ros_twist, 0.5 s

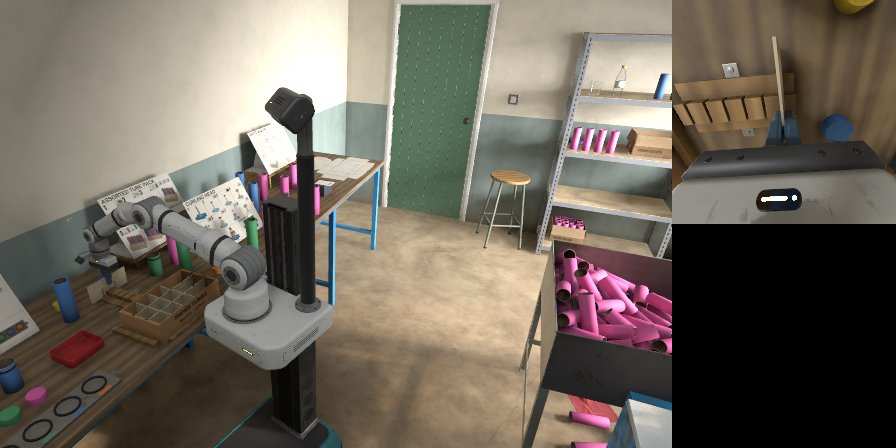R 174 -716 64, 0 0 -100, 21 -98 0, 2. Base. Camera 837 917 1057, -73 -53 -43, -59 81 1

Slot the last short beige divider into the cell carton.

twist: {linear: {x: 0.000, y: 0.000, z: 0.106}, angular: {x: 0.00, y: 0.00, z: 0.00}}
gripper: {position: 0.000}
cmd_vel: {linear: {x: 0.000, y: 0.000}, angular: {z: 0.000}}
